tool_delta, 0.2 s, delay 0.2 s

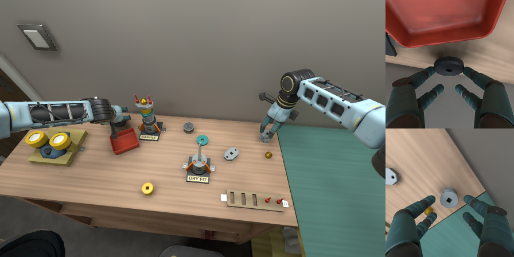R 306 555 429, 0 100 0, 70 0 72, 50, tips 18 -33 131, 19 33 131, -19 33 131, -19 -33 131. L -324 580 509, -17 79 59, -96 0 -27, 48, tips 18 31 131, 19 -34 131, -19 -19 129, -19 18 129. Base. Camera 1481, 0 79 61, 100 0 0

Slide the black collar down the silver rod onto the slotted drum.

R499500500500500500501t500499500i500500500m500500500r500500500 L559453397501500501485t500491498i500516497m500500500r500500500 B500500500
